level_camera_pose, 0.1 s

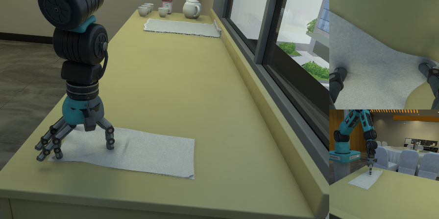R -139 371 529, -1 100 -1, -90 -2 -43, 90, tips 0 -55 121, 19 86 108, 0 50 123, -19 86 108. Camera 385, 4 45 89, 100 -8 0
R465593382499600499410498457090t500500500i500500500m500500500r500500500

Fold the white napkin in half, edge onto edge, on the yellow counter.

R464593382498600499410498457100t500498500m500506499
